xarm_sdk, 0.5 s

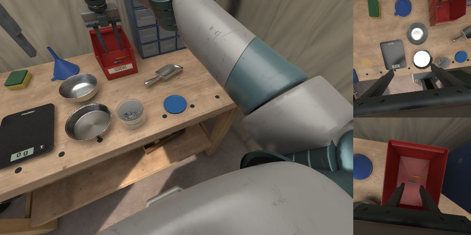R 824 -32 963, 12 0 -99, 0 -100 0, 52. L 517 203 1162, 0 0 -100, 0 -100 0, 128. Camera 121 -28 1333, 51 -24 -83, -42 -91 0
right.set_servo_cartesian([823.6, -31.7, 962.9, -179.9, -6.8, 0.0])
right.set_gripper_position(347)
left.set_servo_cartesian([516.7, 203.0, 1161.7, 179.9, 0.1, 0.0])
left.set_gripper_position(850)

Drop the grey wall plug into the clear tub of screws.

right.set_servo_cartesian([831.7, -30.4, 907.3, -179.9, -6.8, 0.0])
left.set_servo_cartesian([516.9, 202.9, 1161.6, 180.0, 0.1, 0.0])
